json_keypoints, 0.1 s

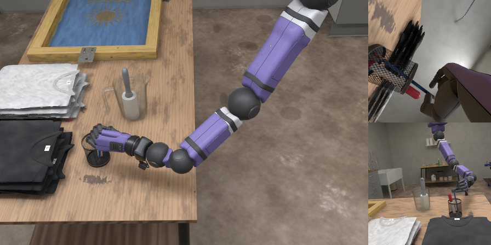R 642 -170 1001, 10 -99 -7, 97 8 22, 0, tips 17 32 104, 18 61 105, 7 34 77, -9 30 71, -18 30 63. Base. Camera 723 707 1879, -28 -64 -72, -90 43 -3
{"arm": {"points": [630.0, -50.8, 1009.8, 632.0, -170.7, 998.8, 651.9, -169.1, 1003.3], "thumb": [17.2, 31.8, 104.2], "index": [18.4, 60.8, 104.7], "middle": [6.8, 33.7, 77.4], "ring": [-8.5, 29.8, 70.6], "little": [-17.8, 30.4, 62.6]}, "base": [0.0, 0.0, 0.000]}

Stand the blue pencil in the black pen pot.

{"arm": {"points": [630.1, -50.9, 1010.0, 627.7, -171.1, 998.0, 656.3, -168.7, 1004.5], "thumb": [17.4, 26.7, 103.4], "index": [17.2, 68.3, 105.5], "middle": [6.8, 34.7, 83.4], "ring": [-8.5, 29.6, 74.9], "little": [-17.8, 31.4, 67.6]}, "base": [0.0, -0.1, 0.000]}
